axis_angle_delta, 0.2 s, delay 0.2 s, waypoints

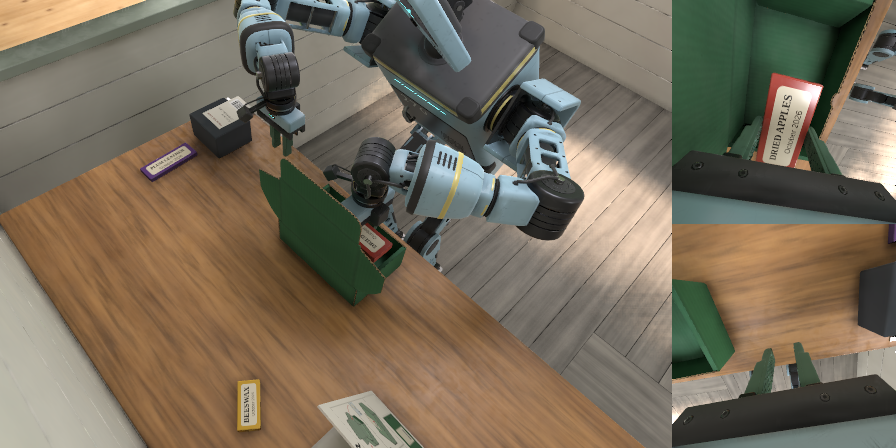R 518 -126 124, 0 0 -100, 4 -100 0, 28. L 544 172 119, 0 1 -100, -100 -3 0, 56. Base. Camera 1018 525 939, -44 -40 -81, -73 67 7

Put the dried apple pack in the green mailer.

right position: 0.0 0.1 0.1; rotation: 0.65 -0.76 -0.05 0.1
left position: 0.2 -4.2 -7.0; rotation: -0.06 0.10 -0.99 0.9; gripper: 4.6
base: -0.1 0.0 0.0
